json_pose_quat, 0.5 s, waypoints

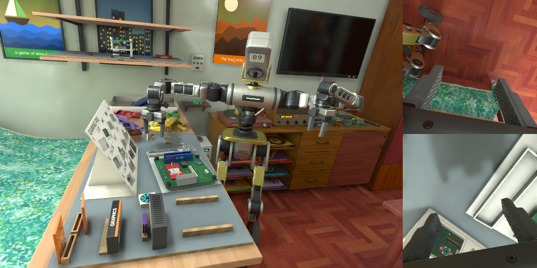R 347 -483 115, 0 1 -100, 23 97 1, 82. L 291 301 208, 0 0 -100, 92 38 0, 71. Base. Camera 1404 -118 558, -93 -11 -36, -15 99 8
{"right": {"position": [0.347, -0.483, 0.115], "rotation": [0.002, -0.115, -0.993, -0.004], "gripper": 0.082}, "left": {"position": [0.291, 0.301, 0.208], "rotation": [0.001, 0.556, 0.831, 0.001], "gripper": 0.071}, "base": [0.000, 0.000, 0.000]}

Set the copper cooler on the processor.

{"right": {"position": [0.269, -0.589, 0.117], "rotation": [0.001, 0.221, -0.975, -0.001]}}
